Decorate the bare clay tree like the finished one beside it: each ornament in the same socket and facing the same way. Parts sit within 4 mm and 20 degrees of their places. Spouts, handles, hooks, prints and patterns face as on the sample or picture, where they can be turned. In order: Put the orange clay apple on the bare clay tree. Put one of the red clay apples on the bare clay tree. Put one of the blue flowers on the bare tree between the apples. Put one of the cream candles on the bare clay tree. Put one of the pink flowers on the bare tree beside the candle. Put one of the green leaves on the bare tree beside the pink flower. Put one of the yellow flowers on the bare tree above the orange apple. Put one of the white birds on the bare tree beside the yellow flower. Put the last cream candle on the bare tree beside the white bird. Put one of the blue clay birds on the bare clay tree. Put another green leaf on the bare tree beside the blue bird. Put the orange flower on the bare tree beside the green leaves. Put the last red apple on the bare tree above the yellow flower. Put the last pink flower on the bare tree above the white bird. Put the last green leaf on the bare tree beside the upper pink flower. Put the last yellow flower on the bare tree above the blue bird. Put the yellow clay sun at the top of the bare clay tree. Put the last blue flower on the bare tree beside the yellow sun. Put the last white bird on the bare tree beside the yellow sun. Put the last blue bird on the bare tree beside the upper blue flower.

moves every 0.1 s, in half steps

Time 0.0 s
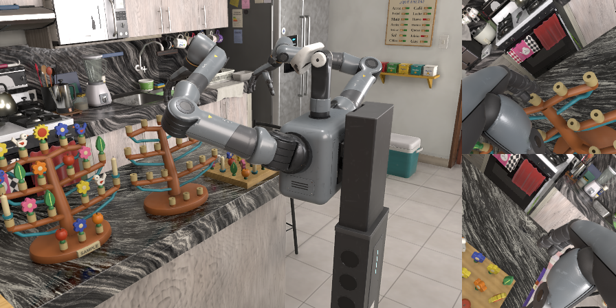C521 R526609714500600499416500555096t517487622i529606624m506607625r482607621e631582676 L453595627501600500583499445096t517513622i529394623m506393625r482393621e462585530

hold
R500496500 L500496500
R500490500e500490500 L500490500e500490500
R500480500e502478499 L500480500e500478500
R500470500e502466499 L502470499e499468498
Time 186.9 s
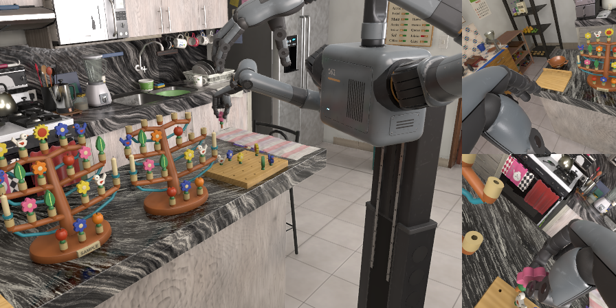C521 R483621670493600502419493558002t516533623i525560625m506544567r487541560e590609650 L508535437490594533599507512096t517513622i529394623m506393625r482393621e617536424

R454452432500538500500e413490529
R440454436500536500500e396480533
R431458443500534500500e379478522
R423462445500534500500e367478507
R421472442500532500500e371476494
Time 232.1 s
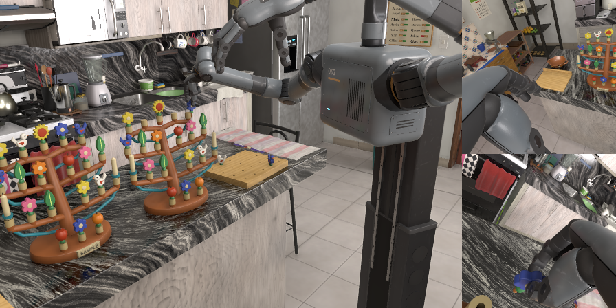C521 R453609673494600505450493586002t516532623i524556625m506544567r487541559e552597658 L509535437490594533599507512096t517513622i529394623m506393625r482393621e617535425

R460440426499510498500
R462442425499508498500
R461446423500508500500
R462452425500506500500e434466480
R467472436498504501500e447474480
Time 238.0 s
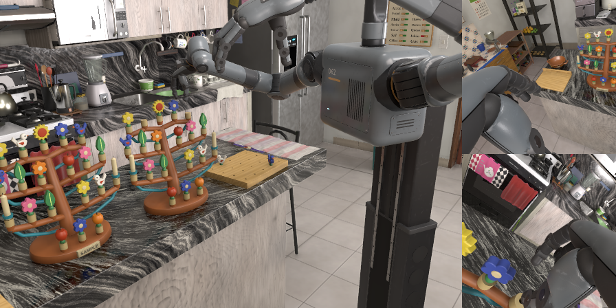C521 R447600655499600506433494574020t517521624i526571625m506544574r487540566e543592658 L509535438490594534599507512096t517513622i529394623m506393625r482393621e617535425

R517538525504462495500
R519536524504462495500
R519536524504464495500
R519536524504464495500
R517534525504464495500e544504507
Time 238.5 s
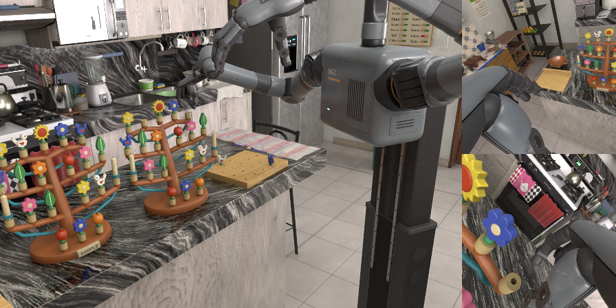C521 R452610662500599510411495546020t517521624i526571625m506544574r487540566e557597660 L509535437490594534599507512096t517513622i529394623m506393625r482393621e617535424

R516532523504464495500e542500508
R515532521505464497500
R517534520505464497500
R516532519505464497500
R517532520505464497500
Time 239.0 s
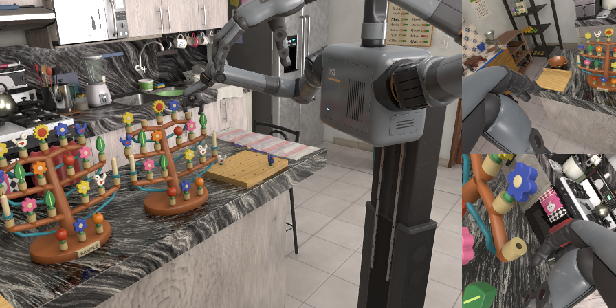C521 R456618668499599514401496517020t517521624i526571625m506544574r487540566e567597661 L508535437490594534599507512096t517513622i529394623m506393625r482393621e617536424

R517532520506462499500
R515530521506462499500
R514530520506464499500
R516530519506464499500
R516532519507462501500
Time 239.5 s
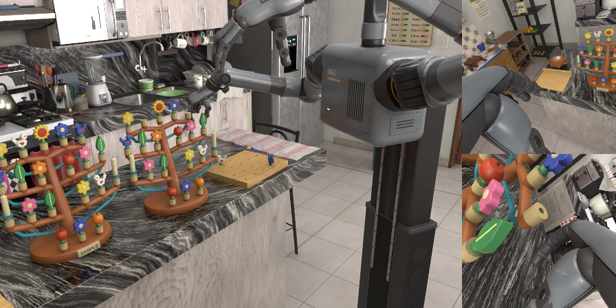C521 R460627674493598519402498478020t517521624i526571625m506544574r487540566e573596661 L509535437490594534599507512096t517513622i529394623m506393625r482393621e617536424

R517532520507462501500
R517530520506464499500
R517530520505464502500
R517532520505464502500
R520534521505464502500
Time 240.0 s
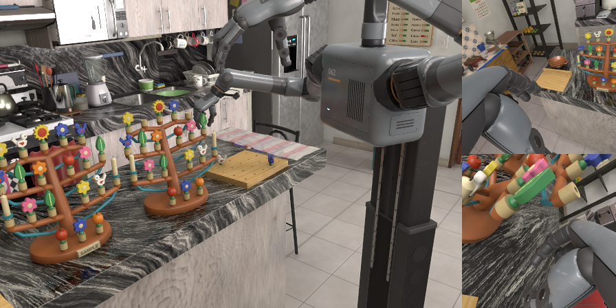C521 R464634679486597521414498449020t517521624i526571625m506544574r487540566e576596662 L509535437490594534599507512096t517513622i529394623m506393625r482393621e617536424

R520532521505462502500
R518532522506462504500
R518534522506462504500
R520536521505464502500
R521536523505464502500
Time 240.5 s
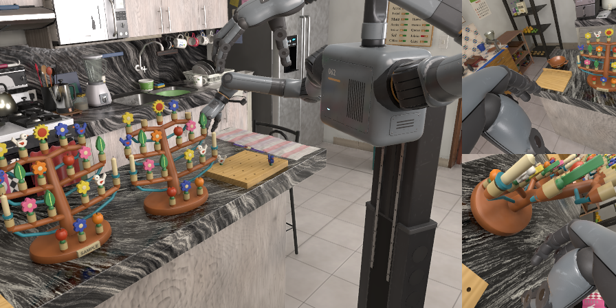C521 R469645685475595519439500421020t517521624i526571625m506544574r487540566e574596661 L509535437490594534599507512096t517513622i529394623m506393625r482393621e617536425

R519538524505462504500
R520538526505462504500
R523540527505464504500
R524544528505464504500
R524548528503464505500
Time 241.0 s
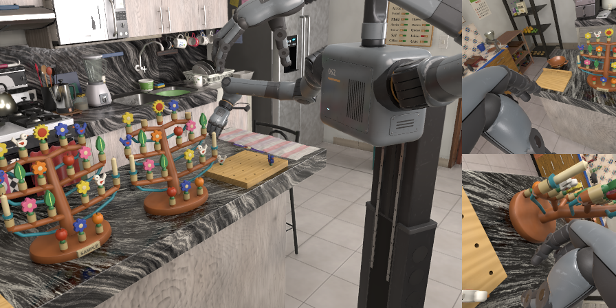C521 R475656692465593512469501405020t517521624i526571625m506544574r487540566e567597661 L509535437490594534599507512096t517513622i529394623m506393625r482393621e617536425

R524552530503464505500
R524552528505468504500
R516550519504480503500
R506542508
R501524502
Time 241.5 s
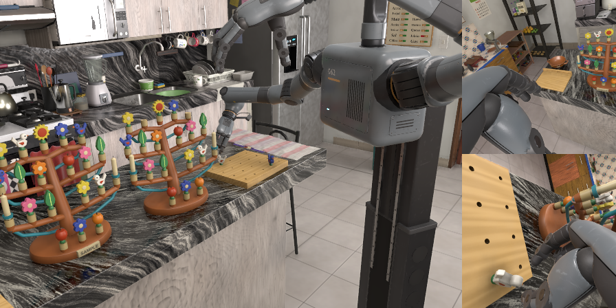C521 R479669697460591505491502400020t517521624i526571625m506544574r487540566e555598659 L508535438490594533599507512096t517513622i529394623m506393625r482393621e617536424

hold
hold
hold
R505516502499500498500t500503500i500497500
R508534503t500505500i500495500
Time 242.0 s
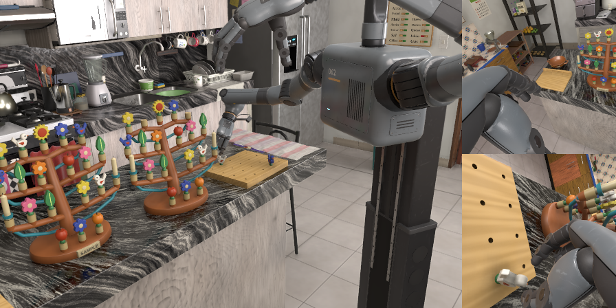C521 R480671698460592506491502400019t517521624i526571625m506544574r487540566e553598658 L509535437490594534599507512096t517513622i529394623m506393625r482393621e617536424

R504544503499502498500t500505500
R500544500t500505500i500495500
R500532500t500504500i500495500
R502518499t500504500i500495500
R502508499t500504500i500495500
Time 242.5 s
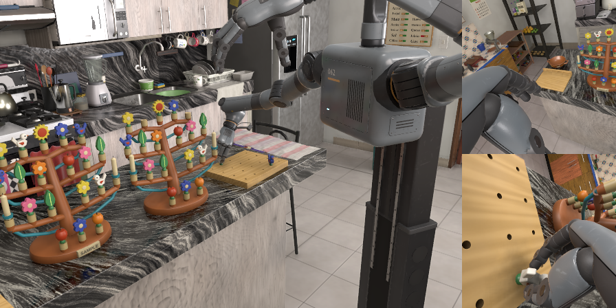C521 R480680698461592506490502400008t517528624i525563625m506544574r487540566e544598655 L508535437490594533599507512096t517513622i529394623m506393625r482393621e617536424

Rt500504500i500495500
Rt500505500i500495500
R501500502500502500500t500502499i500497499
R498500501500514500500t501505498i500495497m500500498r500500498
R497500499500528500500m500500497r500500497
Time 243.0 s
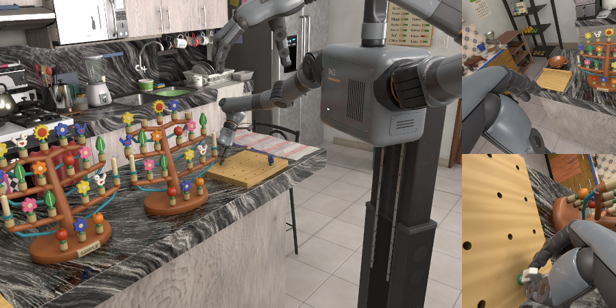C521 R480681698461592506489502401005t517530624i525560625m506544574r487540566e547600655 L509535437490594534599507512096t517513622i529394623m506393625r482393621e617536425

R502498499500534500500t501507498i500494498m500500497
R502498499500536500500t501506499m500500497r500500497e568514506
R501498497500534500500
R499500498500534500500m500500497r500500497
R497500499500534500500
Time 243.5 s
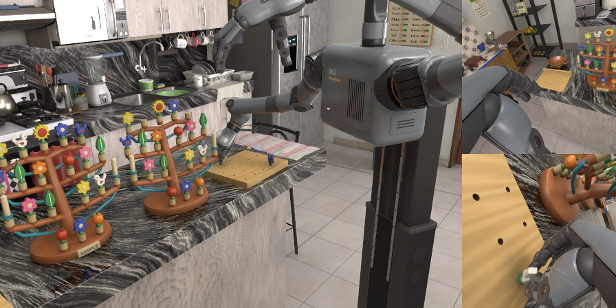C521 R481681698467592519455502411004t517531623i525560625m506544569r487540562e565604656 L509535437490594534599507512096t517513622i529394623m506393625r482393621e617535425

R498500501501534502500
R500500500501534502500m500501499r500501499
R502500499500534500500
R500500500500536500500
R500502500500536500500
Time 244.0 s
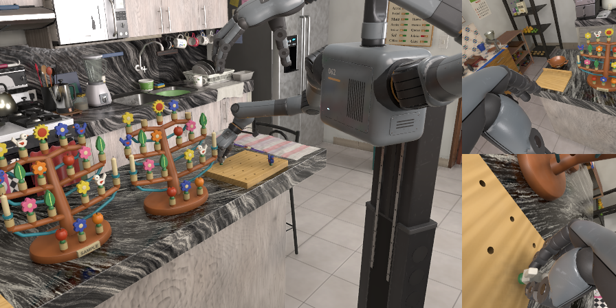C521 R480680698475592529429502430004t517531623i525560625m506545567r487541560e575607654 L509535437490594534599507512096t517513622i529394623m506393625r482393621e617535425

R500500500500534500500
R500500500500534500500
R500500500502534499500
R500500500502534499500
R500500500500536500500
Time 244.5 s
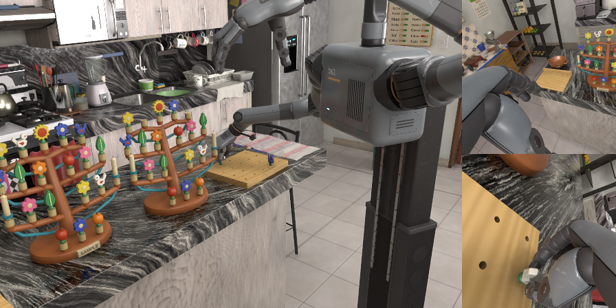C521 R480680698486592536410503456004t517531624i525560625m506545567r487541560e581609652 L508535437490594534599507512096t517513622i529394623m506393625r482393621e617535425

R500500500500536500500
R498500501501534502500
R498500501503534501500
R501500502502536499500
R501500502502536499500
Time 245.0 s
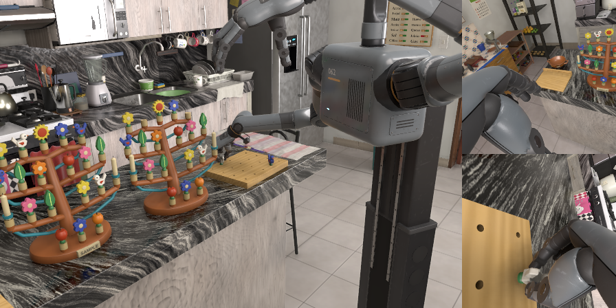C521 R480680698498592538401503488004t517531624i525560625m506545567r487541560e581617644 L508535437490594533599507512096t517513622i529394623m506393625r482393621e617535425

R501500502502534499500
R501500502500534500500
R501500502499536498500
R500502500501536497500
R501502502502534499500
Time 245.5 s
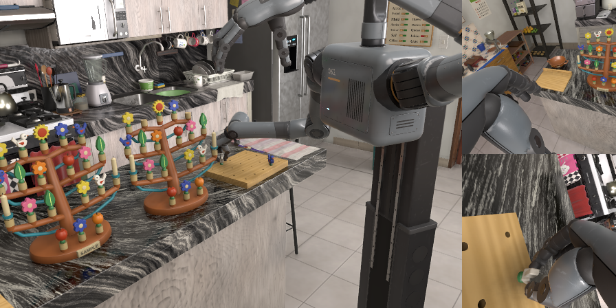C521 R480680698509593537402503517004t517531624i525560625m506545567r487541560e575625634 L508535437490594533599507512096t517513622i529394623m506393625r482393621e617535425

R501500502502532499500
R501500502502520499500
hold
hold
Rt500505499i499495499
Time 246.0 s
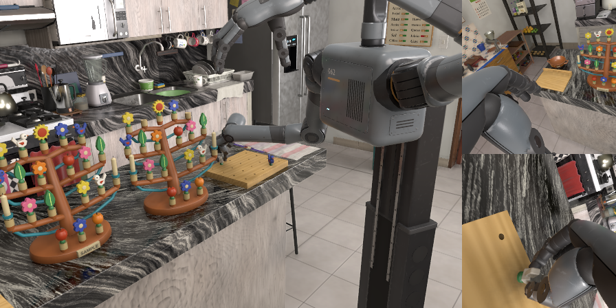C521 R480680698516592535406503535004t517531624i525560625m506545567r487541560e572627630 L508535437490594534599507512096t517513622i529394623m506393625r482393621e617535425

R503500501t500501500i500498500
Rt500499500i500501500
Rt500498500
Rt500498500i500501500
Rt500497500i500502500
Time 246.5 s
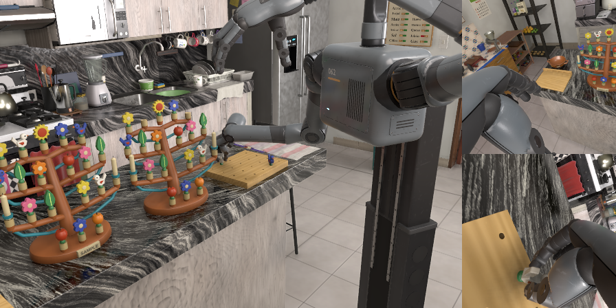C521 R481680698516592536406503535007t517530624i525562625m506545567r487541560e572627630 L508535437490594534599507512096t517513622i529394623m506393625r482393621e617535425

Rt500494500i501506500m500500501r500500501
Rt500492500i501510499m500499504r500499504
Rm500499505r500499505
Ri501504500m500500505r500500505
Rr500500503
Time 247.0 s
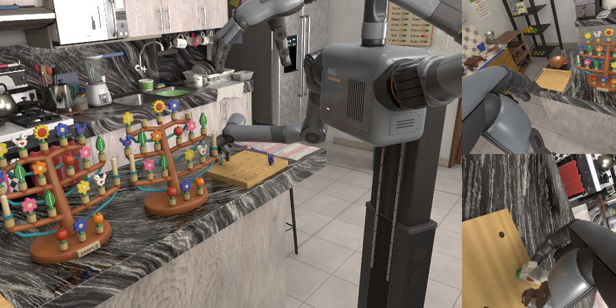C521 R481681699516592536406503535020t517521624i526572624m506544572r487540565e572627630 L508535437490594534599507512096t517513622i529394623m506393625r482393621e617535425

Rm500500502
Rr500500501
Rm500500501
R502498499
R502490499
R502478499
R500464500
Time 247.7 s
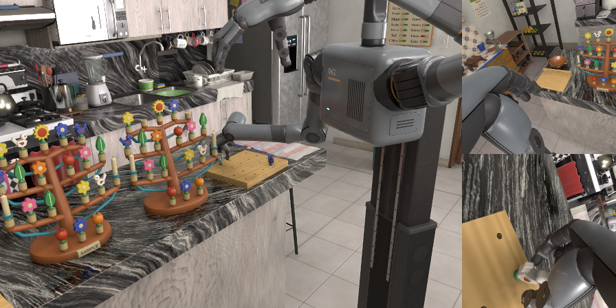C521 R481678698516592536406503535020t517521624i526572625m506544575r487540567e572627630 L508535437490594534599507512096t517513622i529394623m506393625r482393621e617535425

R500454500498500501500
R503452501497500513500
R505456502498500523500
R507472501498502528500
R503488501498502526500
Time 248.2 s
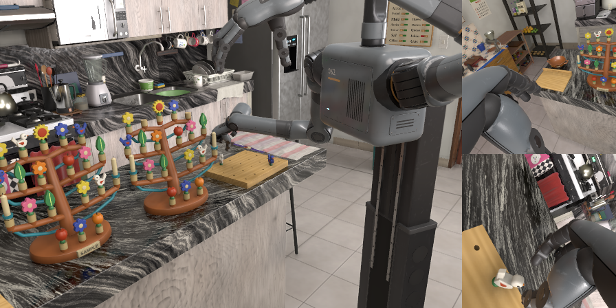C521 R481667698503594534407490535020t517521624i526572625m506544575r487540567e578627629 L509535437490594534599507512096t517513622i529394623m506393625r482393621e617535425

R500510500498500514500
R500526500
R498522501
hold
hold
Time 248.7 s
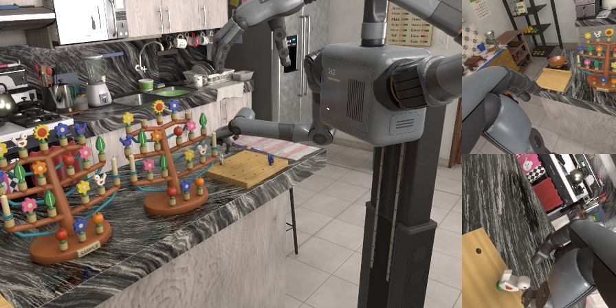C521 R481671699497594534408485535020t517521624i526572625m506544575r487540567e579628627 L508535437490594533599507512096t517513622i529394623m506393625r482393621e617535425

hold
R498514496502506504500t500503500i500497500
R495530496502510504500t500506500i500495500
R495540494501508502500
R496540497501504502500t500505500i500495500
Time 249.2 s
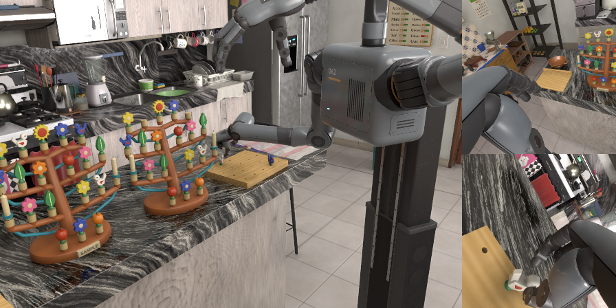C521 R480676698497594535410483540013t517526624i525568625m506544575r487540567e577630623 L509535437490594534599507512096t517513622i529394623m506393625r482393621e617535425

R500532500t500504500i500495500
R501516502t500504500i500495500
R500506500t500504500i500495500
R502502499t500505500i500495500
Rt500505500i500495500
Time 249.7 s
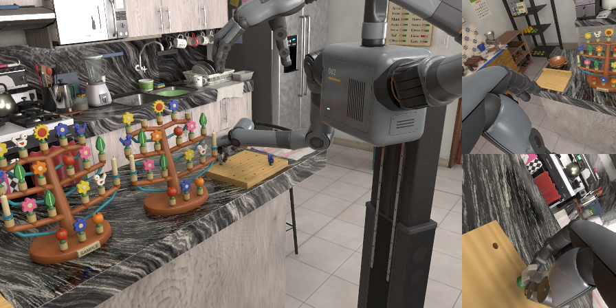C521 R480680698497594535410482540005t517531624i525561625m506544575r487540567e575631622 L509535437490594533599507512096t517513622i529394623m506393625r482393621e617535425

R500498500t500502499i500497499
R498488501t501505498i500495498m500500497r500500498
R497474499r500500497
R492458497t501507498i499493498m500500497
R486444494t501507499m500500497r500500497
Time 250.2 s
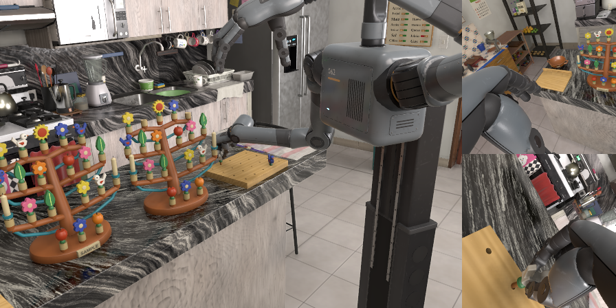C521 R479675697497594535410482540003t517532623i525560625m506544572r487540564e576630623 L508535438490594533599507512096t517513622i529394623m506393625r482393621e617535425

R471426488
R459412481m500500497r500500497
R452410477
R451410474
R451410469m500500499r500501499
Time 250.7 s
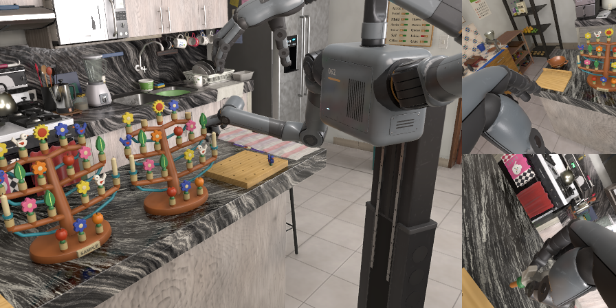C521 R469653692497594535410482540003t516532624i525560625m506544568r487540560e569629627 L508535437490594534599507512096t517513622i529394623m506393625r482393621e617535425

R450412465
R450414460
R453416457
R453416452
R452418450
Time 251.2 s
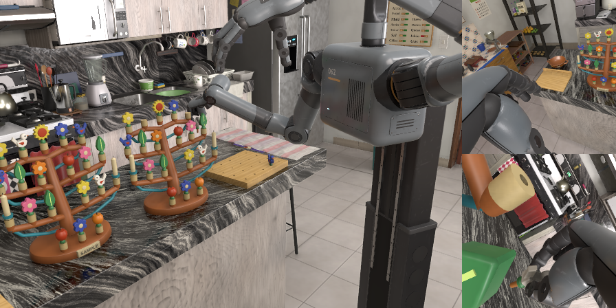C521 R457632682497594535410482540003t516532624i525560625m506544567r487541560e555626629 L509535437490594533599507512096t517513622i529394623m506393625r482393621e617535425

R453418448
R455422447498502501500
R456422444500508500500
R455424442499514498500
R454424440499520498500
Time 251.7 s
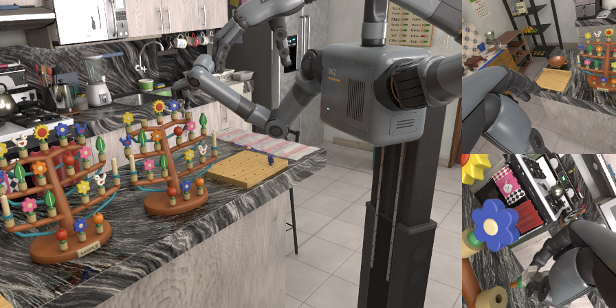C521 R443609666499594535412483545003t516532624i525560625m506544567r487541560e535619628 L509535437490594533599507512096t517513622i529394623m506393625r482393621e617535425

R453426439500524500500
R454426436500526500500
R454428436500526500500
R453430434500528500500
R452434432500528500500
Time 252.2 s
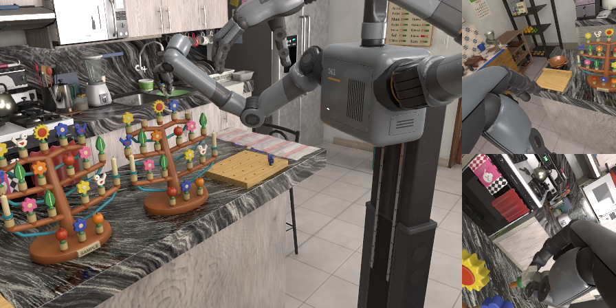C521 R431589649508594534426483565003t516532624i525560625m506544567r487541560e513605619 L508535437490594533599507512096t517513622i529394623m506393625r482393621e617535425

R453438430500528500500
R452442428500528500500
R447458424500528500500
R447486422500526500500
R458534440500524500500
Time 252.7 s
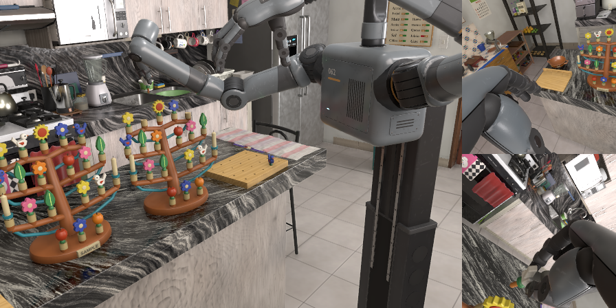C521 R418577629517594530446483582003t516532624i525560625m506544567r487541560e497584603 L509535437490594533599507512096t517513622i529394623m506393625r482393621e617535425

R476576465500522500500
R489586488498516501500
R497576499498510501500
R500556504
R501538502
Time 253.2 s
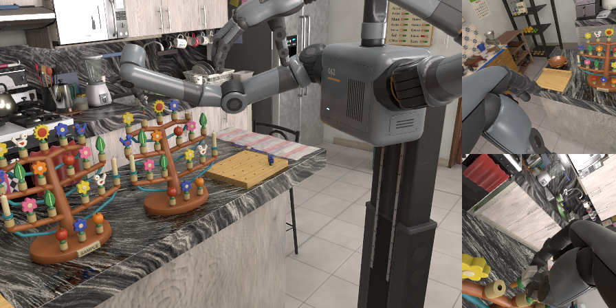C521 R414596624521594527457484589003t516532624i525560625m506544567r487541560e498587598 L508535438490594533599507512096t517513622i529394623m506393625r482393621e617535425

R502518499
Rt503507498
hold
hold
R498502501
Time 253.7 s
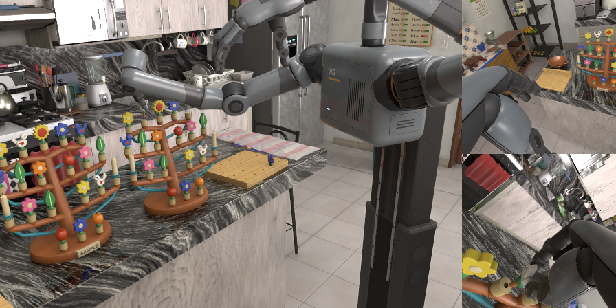C521 R414598624521594527457484589003t517532624i525560625m506544567r487541560e498589598 L508535437490594534599507512096t517513622i529394623m506393625r482393621e617535425

R496506502
R498508501
R500508500
R500510500
R500512500
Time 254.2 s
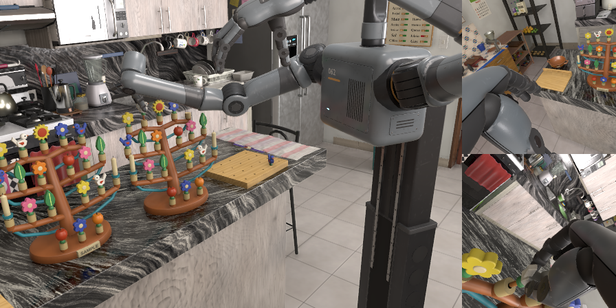C521 R414600624521594527457484589003t518532624i525560625m506544567r487541560e498589598 L508535437490594534599507512096t517513622i529394623m506393625r482393621e617535425

R500510500
hold
hold
hold
R502506499
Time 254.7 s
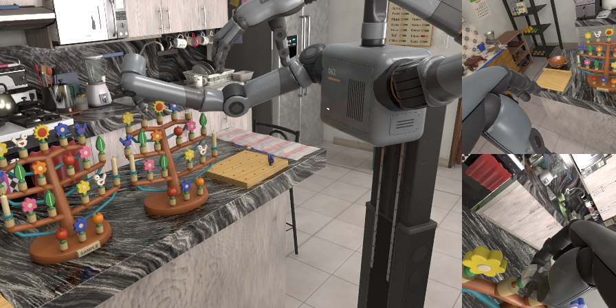C521 R414602624521594527457484589003t518532624i525560625m506544567r487541560e499590597 L508535437490594534599507512096t517513622i529394623m506393625r482393621e617535425

R502514499t500507498
R502516499
R500512500
hold
R500502500
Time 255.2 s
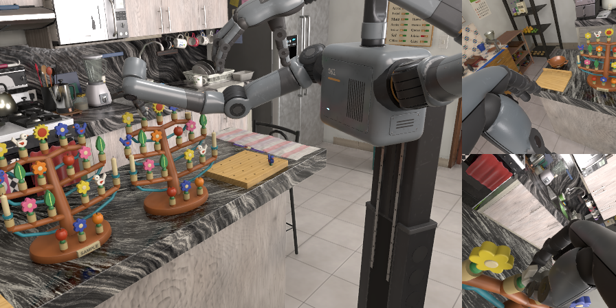C521 R414605624521594527457484589003t516532624i525560625m506544567r487541560e499592598 L508535437490594534599507512096t517513622i529394623m506393625r482393621e617535425

hold
hold
R502500499t501503499i500497499
Rt500499500i500499500
Ri500501500
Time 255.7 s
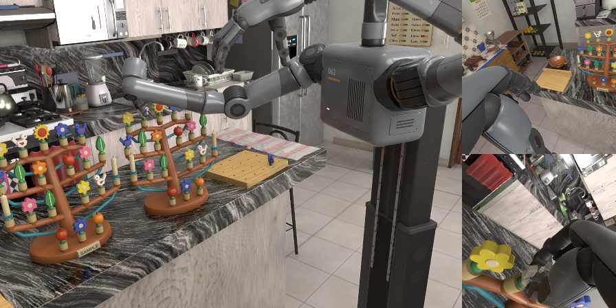C521 R414605624521594527457484589004t516531624i525560625m506544567r487541560e499592598 L508535437490594534599507512096t517513622i529394623m506393625r482393621e617535425

Rt500499500i500502500
Rt500498500i500503500
Rt500497500i500503500
Rt501492500i501508500m500500503r500499503
Rt501492500i501508500m500500505r500499505
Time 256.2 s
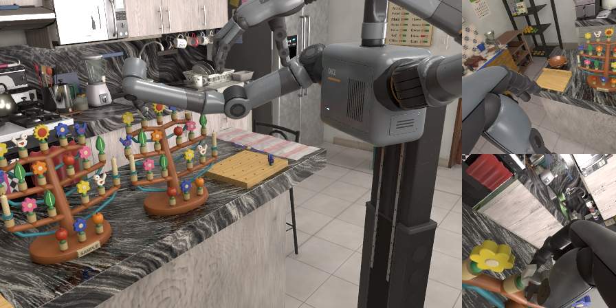C521 R414605624521594527457484589011t516527624i525565625m506544568r487541560e499592598 L509535437490594534599507512096t517513622i529394623m506393625r482393621e617535425

Rm500500505r500499505
Rm500500504
Rr500500502
Rm500500502
Rr500500501
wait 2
R502500499
R502492499
